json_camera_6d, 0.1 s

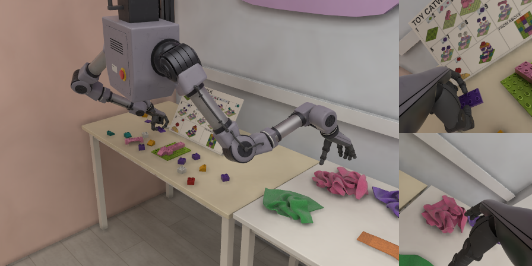R 511 98 1537, -1 91 41, 86 -20 47, 96, tips 15 -12 123, 26 105 124, 5 106 125, -16 106 122, -40 102 103. L -214 -19 2164, 1 92 40, -68 30 -67, 15, tips 15 -25 109, 23 -65 110, 5 -45 63, -12 -42 56, -28 -40 51. Base. Camera 910, 1 -91 -41
{"right": {"position": [0.511, 0.098, 1.537], "rotation": [-0.513, -0.356, 0.781, 0.858, -0.203, 0.471], "gripper": 0.096, "thumb": [0.015, -0.012, 0.123], "index": [0.026, 0.105, 0.124], "middle": [0.005, 0.106, 0.125], "ring": [-0.016, 0.106, 0.122], "little": [-0.040, 0.102, 0.103]}, "left": {"position": [-0.214, -0.019, 2.164], "rotation": [0.732, 0.268, -0.626, -0.681, 0.299, -0.668], "gripper": 0.015, "thumb": [0.015, -0.025, 0.109], "index": [0.023, -0.065, 0.110], "middle": [0.005, -0.045, 0.063], "ring": [-0.012, -0.042, 0.056], "little": [-0.028, -0.040, 0.051]}, "base": [0.000, 0.000, 0.000]}

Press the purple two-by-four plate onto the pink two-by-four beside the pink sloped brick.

{"right": {"position": [0.512, 0.098, 1.537], "rotation": [-0.513, -0.355, 0.782, 0.858, -0.203, 0.471], "gripper": 0.096, "thumb": [0.015, -0.012, 0.123], "index": [0.026, 0.105, 0.124], "middle": [0.005, 0.106, 0.125], "ring": [-0.016, 0.106, 0.122], "little": [-0.040, 0.102, 0.103]}, "left": {"position": [-0.198, 0.005, 2.115], "rotation": [0.758, 0.248, -0.603, -0.652, 0.307, -0.694], "gripper": 0.001, "thumb": [0.016, -0.030, 0.107], "index": [0.023, -0.059, 0.108], "middle": [0.005, -0.045, 0.063], "ring": [-0.012, -0.042, 0.056], "little": [-0.027, -0.039, 0.051]}, "base": [0.000, 0.000, 0.000]}
